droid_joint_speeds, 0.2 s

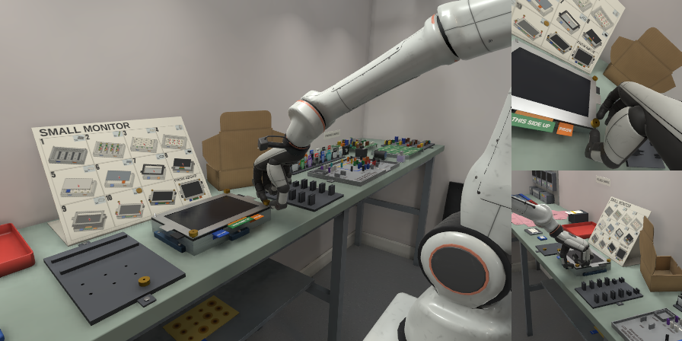R joints 6 -17 134 -27 30 20, 517 -58 39, 4 -2 -100, 95 -32 4, 13, tips 24 43 155, 24 93 158, 9 62 105, -14 57 94, -30 56 84. Torso joints 355. Base. Camera 11 531 339, 66 -70 -25, -73 -68 -2

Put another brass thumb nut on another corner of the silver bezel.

[0.26, 0.02, -0.03, 1.28, -0.12, -1.78, 0.92, 0.000, 0.000, 0.000, 0.002, -0.007, -0.004, 0.000, 0.000, 0.000, 0.000, 0.000, 0.000, 0.000, 0.000, 0.000, 0.000, 0.000, 0.000, 0.00]
